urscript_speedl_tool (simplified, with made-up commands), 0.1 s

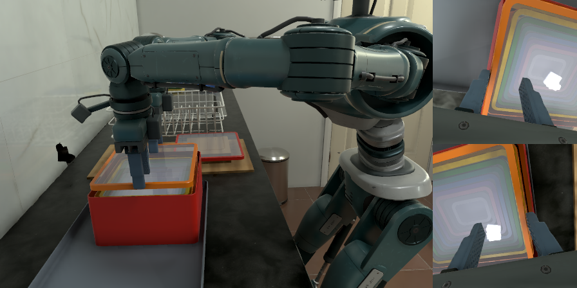R -148 268 775, 0 100 -7, 0 7 100, 57. L -147 269 603, 0 99 10, 0 -10 99, 41. Base. Camera 415, -1 33 94, 100 3 0

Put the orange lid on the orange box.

right: speedl(in_tool([0.000, 0.000, 0.000, 0.00, 0.00, 0.00]), a=5)
right: rq_move(126)
left: speedl(in_tool([0.000, 0.000, 0.000, 0.00, 0.00, 0.00]), a=5)
left: rq_move(162)
set_base([0.000, -0.004, 0.00])
